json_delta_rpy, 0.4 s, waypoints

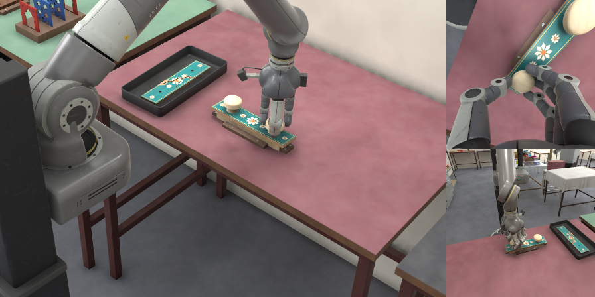R 644 -57 867, 0 1 -100, 80 60 1, 41, tips 0 -28 175, 30 17 175, 0 36 178, -30 17 175. Base. Camera -556 -960 1988, 58 52 -63, 69 -73 3

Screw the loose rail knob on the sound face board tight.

{"arm": {"position": {"x": -1.9, "y": 3.5, "z": 0.0}, "rotation": {"roll": -0.7, "pitch": 0.2, "yaw": -49.6}, "grip": 0.17, "thumb": {"thumb_x": 0.0, "thumb_y": 20.2, "thumb_z": -7.3}, "index": {"index_x": 0.0, "index_y": -1.1, "index_z": -0.3}, "middle": {"middle_x": 0.0, "middle_y": -26.7, "middle_z": -6.8}, "ring": {"ring_x": 0.0, "ring_y": -1.9, "ring_z": -1.2}}}
